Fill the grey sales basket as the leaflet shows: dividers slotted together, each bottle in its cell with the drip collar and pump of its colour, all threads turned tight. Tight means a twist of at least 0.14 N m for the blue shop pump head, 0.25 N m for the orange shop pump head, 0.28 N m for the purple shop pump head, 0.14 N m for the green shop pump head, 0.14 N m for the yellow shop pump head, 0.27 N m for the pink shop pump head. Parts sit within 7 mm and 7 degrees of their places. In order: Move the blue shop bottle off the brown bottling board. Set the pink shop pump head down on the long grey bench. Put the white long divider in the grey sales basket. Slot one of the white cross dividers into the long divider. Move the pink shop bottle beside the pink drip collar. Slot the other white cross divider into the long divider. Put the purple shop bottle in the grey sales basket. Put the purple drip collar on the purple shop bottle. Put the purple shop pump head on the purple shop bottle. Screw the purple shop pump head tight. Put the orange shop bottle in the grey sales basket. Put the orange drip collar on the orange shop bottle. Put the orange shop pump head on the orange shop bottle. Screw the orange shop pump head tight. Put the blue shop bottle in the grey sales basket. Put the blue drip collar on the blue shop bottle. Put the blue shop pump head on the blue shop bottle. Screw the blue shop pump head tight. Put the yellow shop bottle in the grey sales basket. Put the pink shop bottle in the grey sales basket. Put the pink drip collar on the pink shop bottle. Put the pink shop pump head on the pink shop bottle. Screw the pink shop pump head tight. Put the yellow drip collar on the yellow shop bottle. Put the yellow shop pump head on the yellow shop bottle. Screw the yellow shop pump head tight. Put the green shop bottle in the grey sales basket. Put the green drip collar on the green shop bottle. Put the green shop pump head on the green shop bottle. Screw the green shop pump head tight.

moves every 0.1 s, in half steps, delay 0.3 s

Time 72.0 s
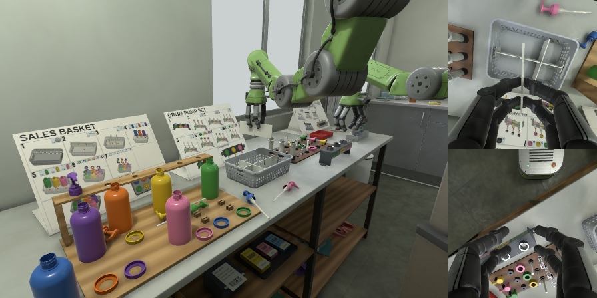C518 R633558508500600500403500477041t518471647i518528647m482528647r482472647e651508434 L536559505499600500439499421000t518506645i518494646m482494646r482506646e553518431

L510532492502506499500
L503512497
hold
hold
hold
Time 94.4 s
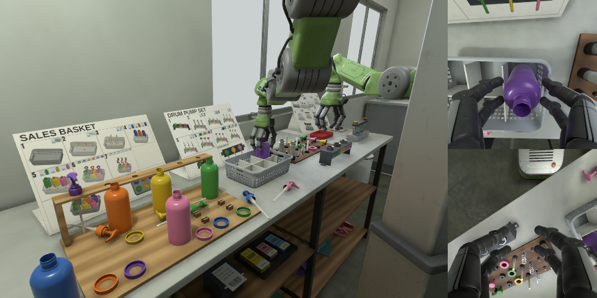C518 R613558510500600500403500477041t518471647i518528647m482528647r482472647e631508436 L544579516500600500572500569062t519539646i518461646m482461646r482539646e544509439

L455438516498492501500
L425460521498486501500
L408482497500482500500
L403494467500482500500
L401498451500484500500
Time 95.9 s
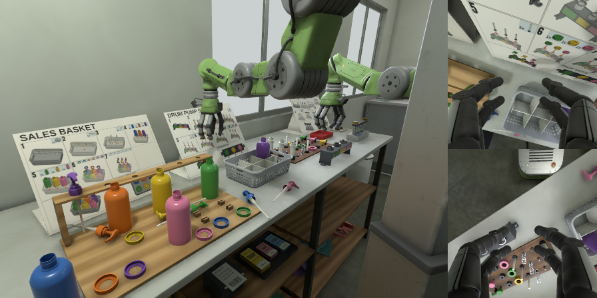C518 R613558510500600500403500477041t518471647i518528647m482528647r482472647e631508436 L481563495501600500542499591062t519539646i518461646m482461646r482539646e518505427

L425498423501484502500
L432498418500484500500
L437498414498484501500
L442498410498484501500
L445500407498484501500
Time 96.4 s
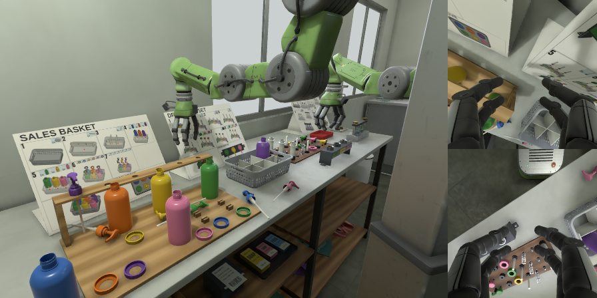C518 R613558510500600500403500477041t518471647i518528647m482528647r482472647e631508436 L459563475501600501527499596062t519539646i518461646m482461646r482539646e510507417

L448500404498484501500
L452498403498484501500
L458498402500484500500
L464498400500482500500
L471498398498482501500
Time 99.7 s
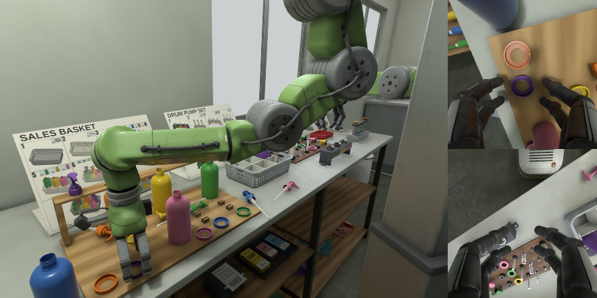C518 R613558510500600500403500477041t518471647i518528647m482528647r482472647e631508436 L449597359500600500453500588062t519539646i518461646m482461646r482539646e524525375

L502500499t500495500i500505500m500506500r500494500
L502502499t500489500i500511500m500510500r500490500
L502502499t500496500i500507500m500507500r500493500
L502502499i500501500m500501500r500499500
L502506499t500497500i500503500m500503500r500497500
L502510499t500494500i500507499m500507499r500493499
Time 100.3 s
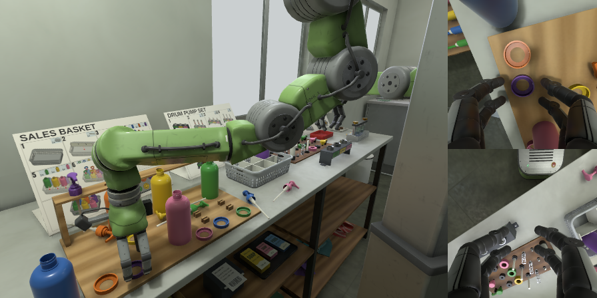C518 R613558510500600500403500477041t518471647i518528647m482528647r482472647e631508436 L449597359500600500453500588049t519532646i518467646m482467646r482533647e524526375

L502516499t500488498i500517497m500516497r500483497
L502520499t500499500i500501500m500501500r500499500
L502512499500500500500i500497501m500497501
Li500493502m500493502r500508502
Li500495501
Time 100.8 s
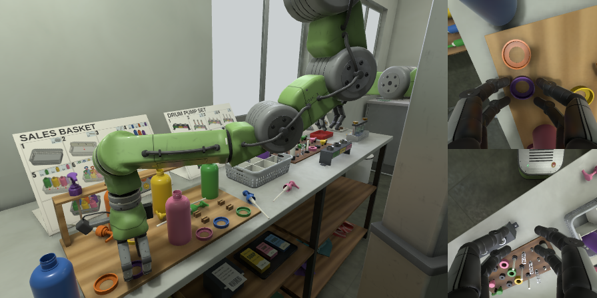C518 R613558510500600500403500477041t518471647i518528647m482528647r482472647e631508436 L449600359500600500453500588031t519525645i518478645m482478645r482522645e524527375

Li500496501m500496501r500504501
Lt500498501i500501501m500501501r500499501
Lt500492500i500508500m500508500r500493500
Lt500489500i500512500m500512500r500488500
Lt500488500i500512500m500513500r500488500
Lt500499499i500502499m500502499r500499499
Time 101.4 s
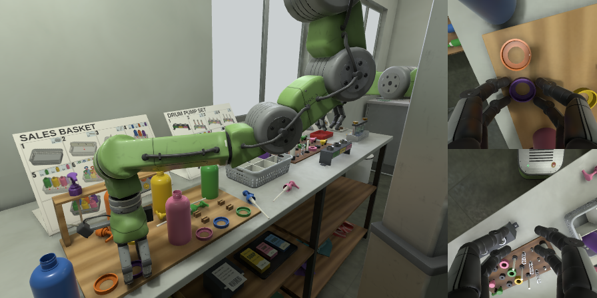C518 R613558510500600500403500477041t518471647i518528647m482528647r482472647e631508436 L449601359500600500453500588040t519528647i518472647m482473647r482527647e524527375

Lt500496498i500507497m500507497r500495497
Lt499493496i500512495m500512495r500490495
Li500511496m500511496
L502498499r500490497
L500478500500502500500t500493498
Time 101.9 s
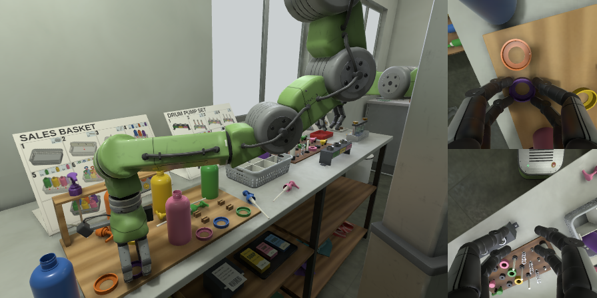C518 R613558510500600500403500477041t518471647i518528647m482528647r482472647e631508437 L449601359500600500453500588029t519522647i518478646m482478646r482522646e524527375

L496450499500504500500
L488422502500508500500
L477402508500514500500
L472394512502516499500
L473396518501516497500
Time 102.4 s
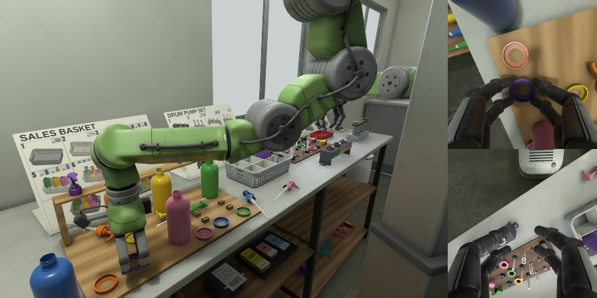C518 R613558510500600500403500477041t518471647i518528647m482528647r482472647e631508436 L447591359500600500456500590028t519522646i518478646m482479646r482522646e523524375

L473404537499518498500
L472416559500518500500
L476440581502520499500
L482464598502520499500
L487484605502518499500
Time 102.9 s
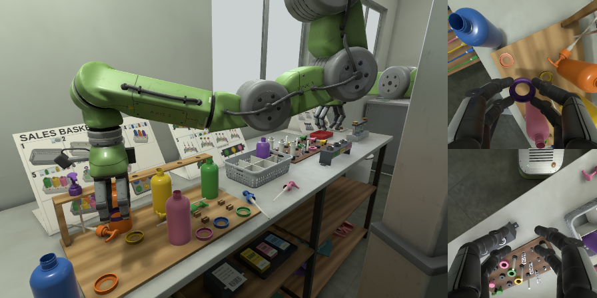C518 R613558510500600500403500477041t518471647i518528647m482528647r482472647e631508436 L440565369500600499471501596028t519522646i518478646m482479646r482522646e516513376

L488494608502518499500
L490498608502516499500
Re500502500 L492498607500516500500e479490537
L496498608501516502500e480490539
L502498610503516501500
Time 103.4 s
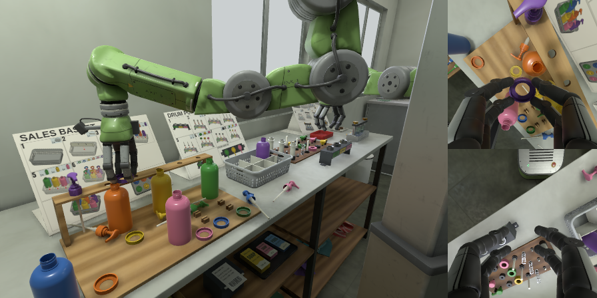C518 R613558510500600500403500477041t518471647i518528647m482528647r482472647e631508436 L435561398501600499488501599028t519522646i518478646m482479646r482522646e510510385

L509498607503516501500
L517496606503516501500
L526498606503516501500
L534498605503518501500
L541498600503518501500
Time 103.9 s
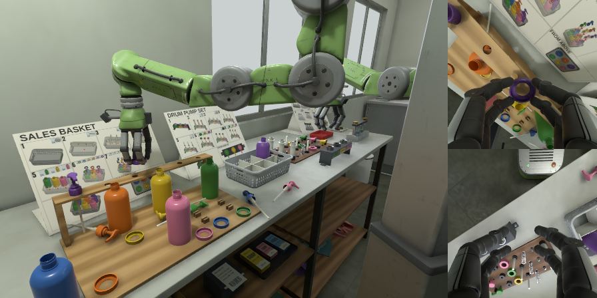C518 R613558510500600500403500477041t518471647i518528647m482528647r482472647e631508436 L436561428501600499504501600028t519522646i518478646m482479646r482522646e506508396

L546498598502516499500
L550498597502516499500
L554498595503516501500
L559496593503516501500
L562496590502516499500
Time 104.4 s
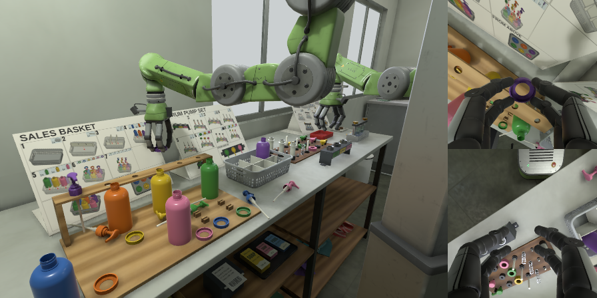C518 R613558510500600500403500477041t518471647i518528647m482528647r482472647e631508436 L447561456501600499520501598028t519522646i518478646m482479646r482522646e507507409

L567498584502516499500
L574498582502516499500
L580496575502516499500
L585496569501516502500
L589498563501516502500
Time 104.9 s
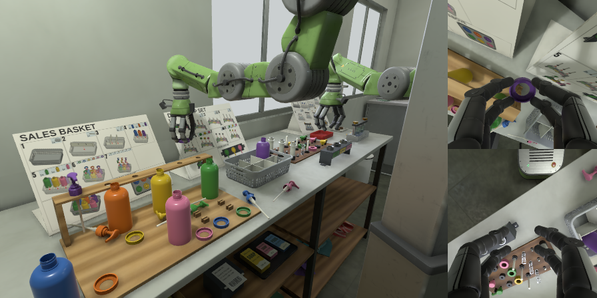C518 R613558510500600500403500477041t518471647i518528647m482528647r482472647e631508436 L464561481500600499535500594028t519522646i518478646m482479646r482522646e511506420

L594498560502516499500
L596498554502516499500
L597498550502516499500
L597496550502516499500
L599498549501518497500
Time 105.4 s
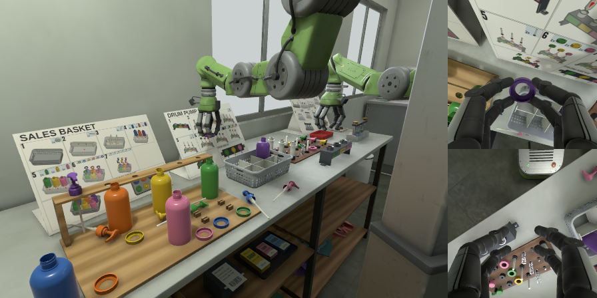C518 R613558510500600500403500477041t518471647i518528647m482528647r482472647e631508436 L489561499500600499549501587028t519522646i518478646m482479646r482522646e521505429

L600500547501518497500
L600502542500518500500
L605504530500516500500
L607506519502514499500
L603510509502514499500
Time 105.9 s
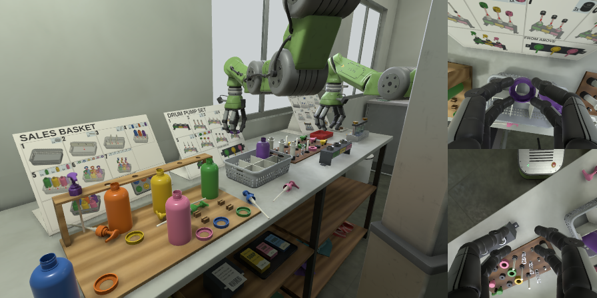C518 R613558510500600500403500477041t518471647i518528647m482528647r482472647e631508436 L516561513500600499563501578028t519522646i518478646m482479646r482522646e532503438

L594512502502514499500
L568518499502510499500
L537520497501506497500
L516512498
hold
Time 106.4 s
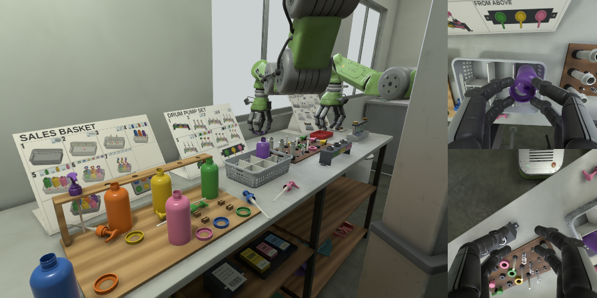C518 R613558510500600500403500477041t518471647i518528647m482528647r482472647e631508436 L542565516499600500572501570028t519522646i518478646m482479646r482522646e543505439

hold
hold
hold
hold
L499498496
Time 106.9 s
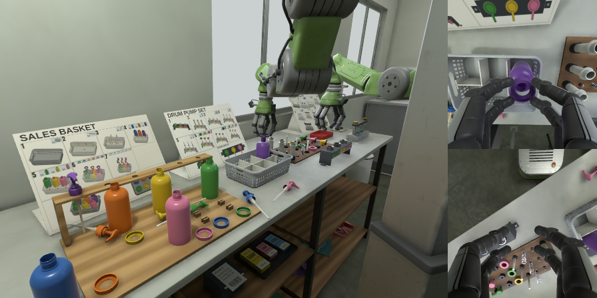C518 R613558510500600500403500477041t518471647i518528647m482528647r482472647e631508436 L544567516501600500573500569028t519522646i518478646m482479646r482522646e544506439

L497500497
L497500497
hold
hold
L499504496501500502500
L499510496
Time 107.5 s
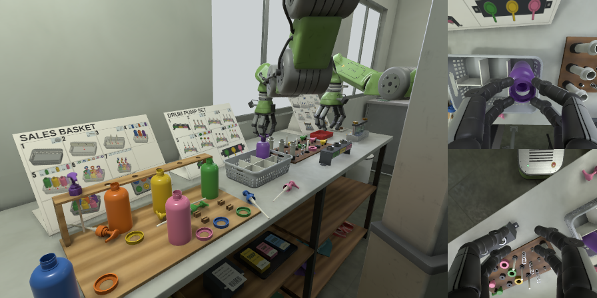C518 R613558510500600500403500477041t518471647i518528647m482528647r482472647e631508436 L544567516501600500573499569028t519522646i518478646m482479646r482522646e544506439

L499514496
L499514498
L499512498
L501512497
L501512497
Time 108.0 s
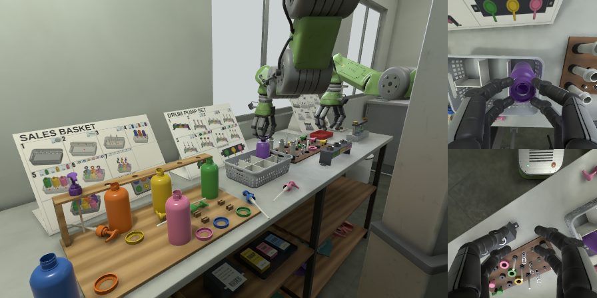C518 R613558510500600500403500477041t518471647i518528647m482528647r482472647e631508436 L544570516500600500573500569028t519522646i518478646m482479646r482522646e544508438

L499512498
hold
hold
hold
Lt500496499i500505499m500505499r500495499
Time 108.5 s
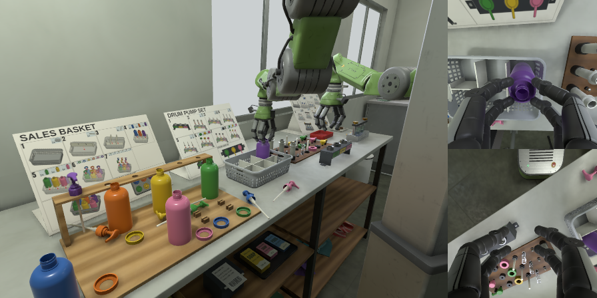C518 R613558510500600500403500477041t518471647i518528647m482528647r482472647e631508436 L544573516500600500573500569028t519522646i518478646m482479646r482522646e544509439

Lt500499500i500501500m500501500r500499500
Lt500501500i500499500m500499500r500501500
Lt500502500i500498500m500498500r500502500
L501500496t500502500i500498500m500498500r500502500
Lt500503500i500497500m500497500r500503500
Lt500504500i500497500m500497500r500503500
Li500497500m500497500
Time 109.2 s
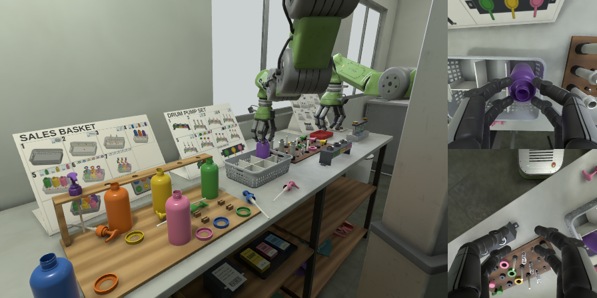C518 R613558510500600500403500477041t518471647i518528647m482528647r482472647e631508436 L544573516500600500573500569031t519524647i518476646m482477646r482523646e544509438

Lm500497500r500502500
Lr500502500
L499484498i500499500
L499462498
L492438496500498500500
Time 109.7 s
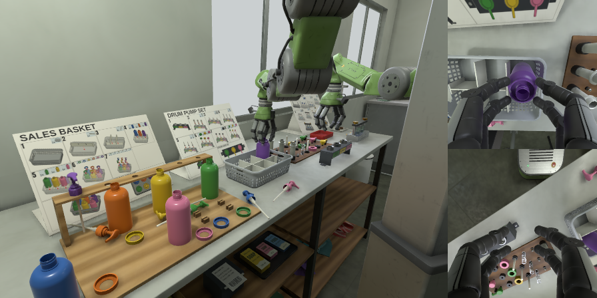C518 R613558510500600500403500477041t518471647i518528647m482528647r482472647e631508436 L544573516500600500573500569040t519528647i518473647m482473647r482527646e544509438

L484414497500494500500
L471404496498490501500
L459406492498490501500
L440422488498490501500
L416450479497488499500
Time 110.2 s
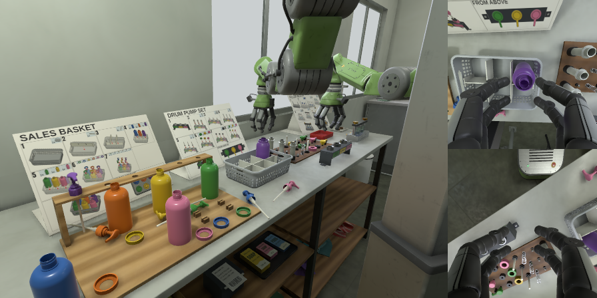C518 R613558510500600500403500477041t518471647i518528647m482528647r482472647e631508436 L540555516500600501570500572040t519528647i518472647m482472647r482528646e542502439

L401474474497486499500
L396490472500488500500
L395496470501490502500
L398498471498490501500
L398498471498488501500
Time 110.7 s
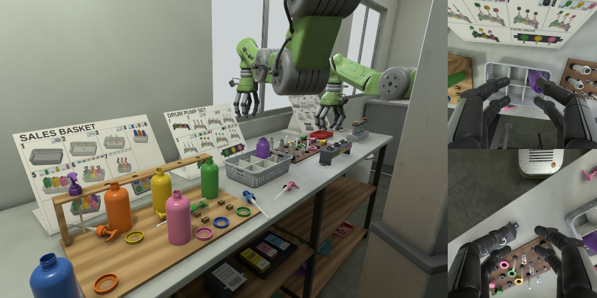C518 R613558510500600500403500477041t518471647i518528647m482528647r482472647e631508436 L518543511500600500561499579040t519528647i518472647m482472647r482528646e532496436

L399498468501488502500
L400498464501490502500
L400498460500490500500
L403498456500490500500
L406498451499490503500
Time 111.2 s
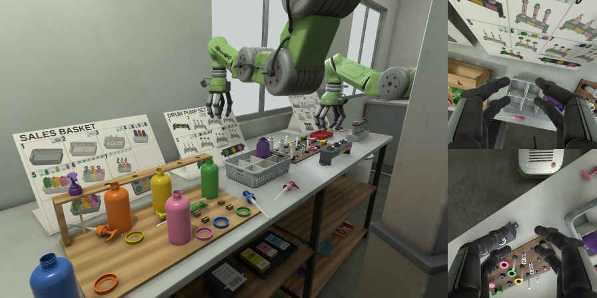C518 R613558510500600500403500477041t518471647i518528647m482528647r482472647e631508436 L489543503500600500553500585040t519528647i518472647m482472647r482528646e520495433

L408498446499490503500
L412498440501490502500
L415498437501488502500
L417498434500488500500
L420498431500490500500
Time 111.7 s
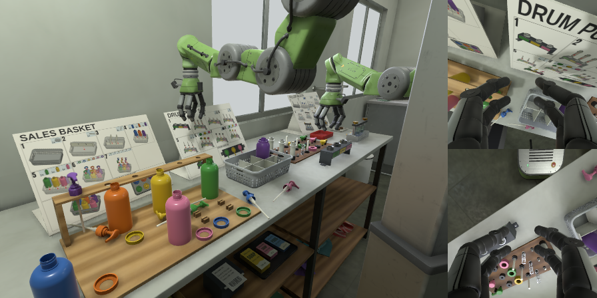C518 R613558510500600500403500477041t518471647i518528647m482528647r482472647e631508436 L463543490500600500545500589040t519528647i518472647m482472647r482528646e508494428

L423498428499490503500
L426498425499490503500
L431496421500490500500
L434496418500490500500
L437496414501490502500
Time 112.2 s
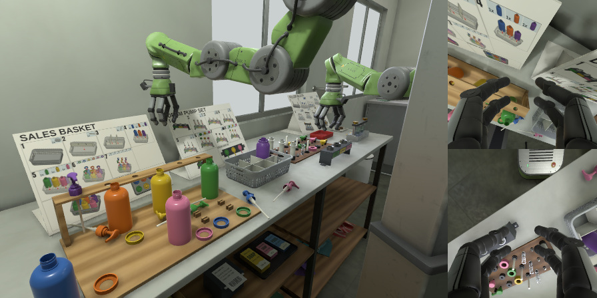C518 R613558510500600500403500477041t518471647i518528647m482528647r482472647e631508436 L440543471500600500535500594040t519528647i518472647m482472647r482528646e497493420

L441498413499488503500
L444498410498488501500
L449498406500490500500
L453498404501490502500
L455496406499490503500
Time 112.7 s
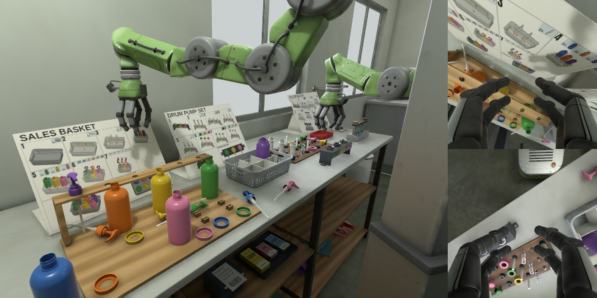C518 R613558510500600500403500477041t518471647i518528647m482528647r482472647e631508436 L422543448500600500525500597040t519528647i518472647m482472647r482528646e488491410

L456496403498490501500
L456500403500490500500
L461506404500488500500
L465516402498488501500
L471528402499490503500
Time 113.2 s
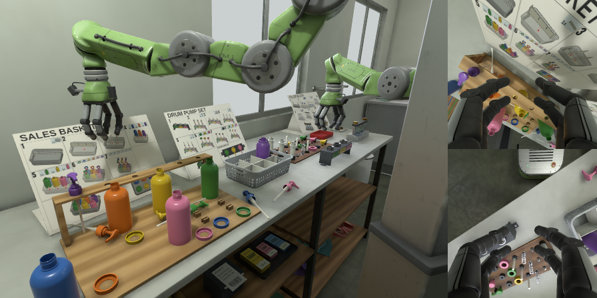C518 R613558510500600500403500477041t518471647i518528647m482528647r482472647e631508436 L408543422500600501516499599040t519528647i518472647m482472647r482528646e481490398

L479538408501490502500
L486542414500490500500
L490540431498492501500
L495534457499496503500
L501524478
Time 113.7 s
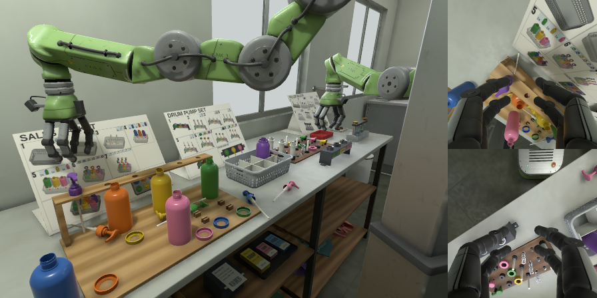C518 R613558510500600500403500477041t518471647i518528647m482528647r482472647e631508436 L400552396501600501505499600040t519528647i518472647m482472647r482528646e477493387

L504510492
hold
hold
hold
hold
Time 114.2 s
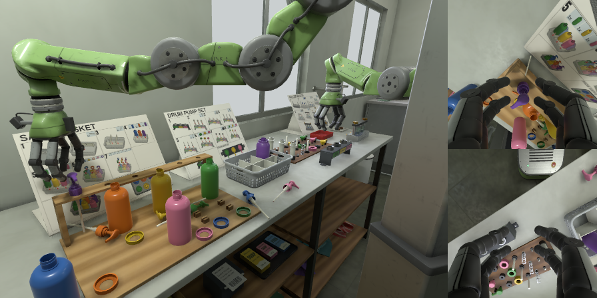C518 R613558510500600500403500477041t518471647i518528647m482528647r482472647e631508436 L399558390500600500504500600040t519528647i518472647m482472647r482528646e477496384

hold
L504498501
hold
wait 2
L506504498500498500500t499499500i500501500m500501500r500499500
L506516498t499496499i500506499m500506499r500494499
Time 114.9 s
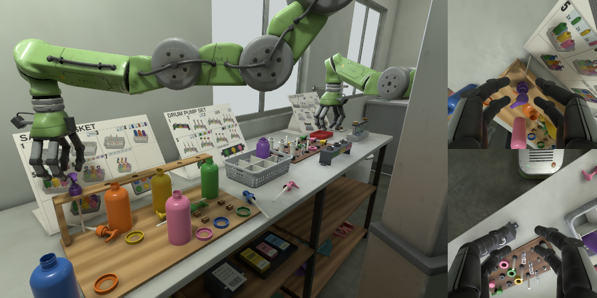C518 R613558510500600500403500477041t518471647i518528647m482528647r482472647e631508436 L399558390500600500504500600040t519528647i518472647m482472647r482528646e477496384

L506532500t500498500i500502500m500502500r500498500
L504544499t500498500i500503500m500503500r500497500
L504542499t500495499i500507499m500507499r500493499
L502530499t500499500i500502500m500502500r500498500
L504514499i500499500m500499500r500501500
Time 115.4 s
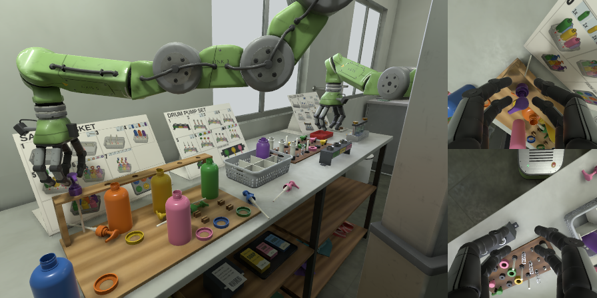C518 R613558510500600500403500477041t518471647i518528647m482528647r482472647e631508436 L400563391500600500503500600035t518526646i518475646m482475646r482525646e477498384

Lm500496501
hold
hold
Rt500498500i500503500m500503500r500497500 Lt500498500i500502500m500503500r500498500
Rt500492500i500508500m500508500r500492500 Lt500496501i500504501m500505500r500496501
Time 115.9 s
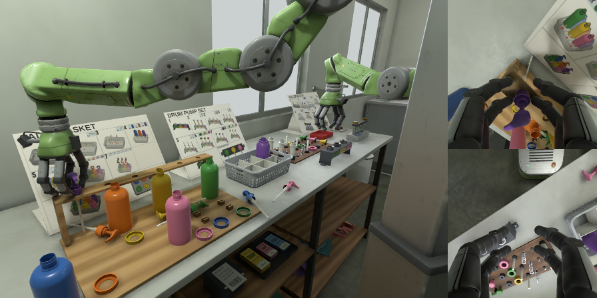C518 R613558510500600500403500477041t518471647i518528647m482528647r482472647e631508436 L400569391500600500503500600033t518524646i518476646m482475647r482525646e477501384

Rt500487500i500513500m500513500r500487500 Lm500505500
Lt500496500i500504500m500504500r500496500
Lt500494498i500508497m500509497r500492497
Lt500499500i500502500m500502500r500497500
R501500497502498499500i500502500m500502500r500498500 L501494497m500502500r500497500
R492502496506486500500 L501472497t500502501
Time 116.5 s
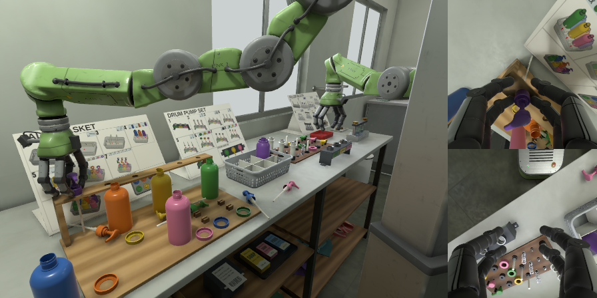C518 R613558510500600500403500477065t518459647i518540647m482540647r482460647e631508436 L400569391500600500503500600024t518520647i518480647m482479647r482521647e477501384

R483504495512472498500 L504448499
R472508493518456496500 L504426499m500503499r500496499
R464512490524444496500 L504414499m500504499
R461512491526440495500 L503406497
R461512491526440495500 L504408499r500496499
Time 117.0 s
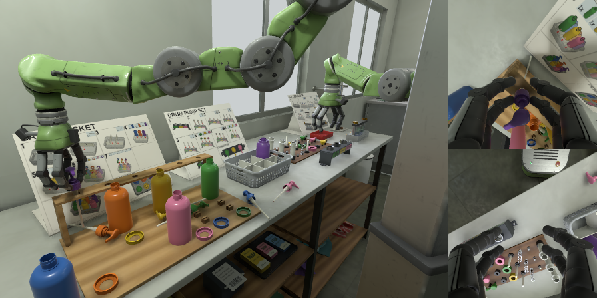C518 R610558510501600506407504463068t518458647i518542647m482542647r482458647e630511432 L400561391499600500503500600022t518519647i518481647m482479647r482521647e478497384

R461512491526438497500 L504404505499492498500m500505499
R461514493526438497500 L504400511499482498500r500495499e489448506
R461514493528438496500e511520455 L504394518500472500500m500505498r500495498e486448509
R461514493528440494500e515514458 L510394526501464497500m500505498e490466508
R461512491531444485500 L516400543501460497500r500494498
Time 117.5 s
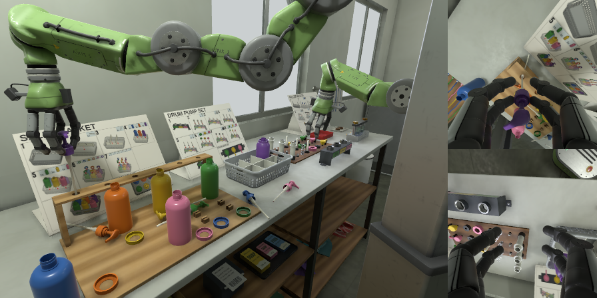C518 R598562509496595530443522421068t518458647i518542647m482542647r482458647e632518420 L400536391499600500499500600022t518519647i518481647m482479647r482521647e477485385

R461514491534448475500 L523420564499458498500m500506498
R459512492535450473500e503512484 L534446581499456498500e517452541
R461514493535450473500 L542474593500454500500e525476544
R463516492535450473500 L544490599500456500500r500494498
R462516490535450473500 L545496601499458498500m500507498
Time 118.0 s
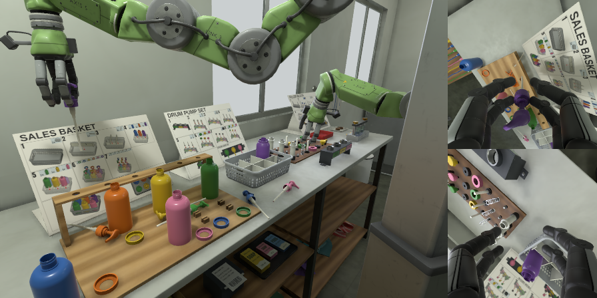C518 R586565507489586550496550414068t518458647i518542647m482542647r482458647e634522410 L404512404499600500464500593022t518519647i518481647m482480647r482520647e477473392

R461512491535450473500 L544496599502460499500r500493498
R461514491537450472500 L546498598502462499500
R461516491535454468500 L548498597502462499500
R461516493536460464500e501506496 L552498596500460500500
R459514493539466460500 L556500595500458500500m500508498
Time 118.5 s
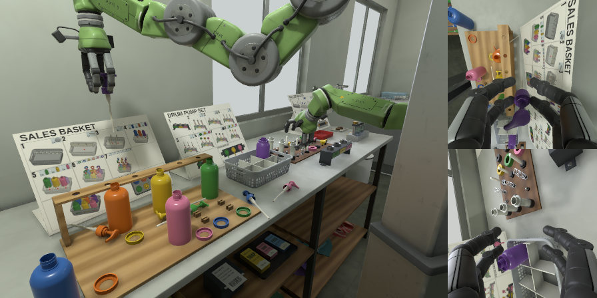C518 R574569506481570569549568445068t518458647i518542647m482542647r482458647e637527404 L415510432499600500429500571022t518519647i518481647m482480647r482520647e483475405

R459514493540468458500 L559498593502458499500r500492498
R461516491541470455500 L566498589502460499500
R461514491541472455500 L571498583502462499500
R461514491541472455500 L575498579502462499500m500508498
R461512493539472456500 L579496578500462500500
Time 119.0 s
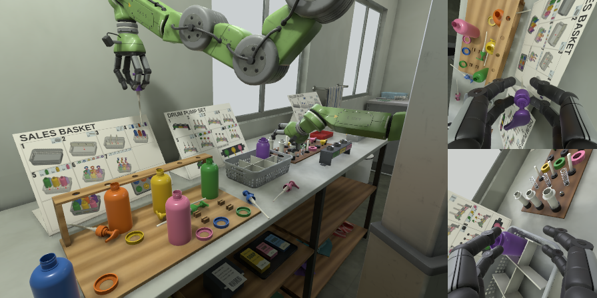C518 R562573505478551583585552491068t518458647i518542647m482542647r482458647e635530405 L430510458500600500408500539022t518519647i518481647m482480647r482520647e490475418

R468512495538472459500 L582496574500462500500m500509498r500491498
R476512498535474462500 L583498572502460499500
R479516508521484475500 L588498566501460497500
R482516515508494493500 L591498563499460498500m500509497r500491497
R491510510 L592498560500460500500
